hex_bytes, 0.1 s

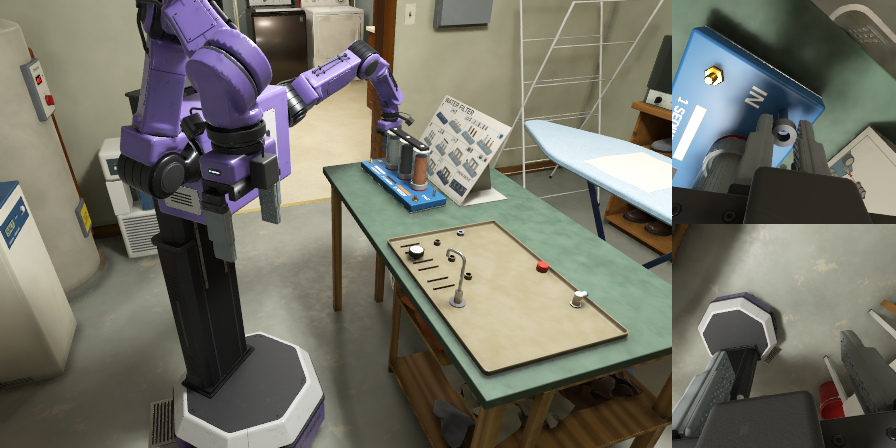R -120 319 513, 0 100 0, -45 0 -89, 94. L 202 656 1666, 1 100 0, 73 -1 69, 21. Base. Camera 736, 0 51 86, 100 1 0

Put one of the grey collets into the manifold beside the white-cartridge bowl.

7FD7FC7FE8008008000008057FB7FF82F8037FAFFF800800800
